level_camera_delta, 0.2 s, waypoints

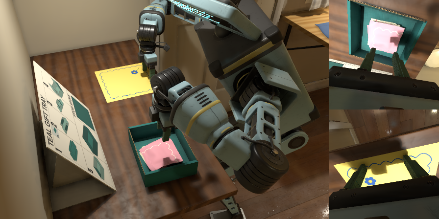R -60 810 1205, -1 100 0, 38 0 -93, 90. L 9 678 687, -4 99 13, 33 14 -94, 41. Base. Camera 823, 1 65 76, 100 -2 0

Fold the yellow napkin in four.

R499495501500499499497 L498500506499503500500 B500500500
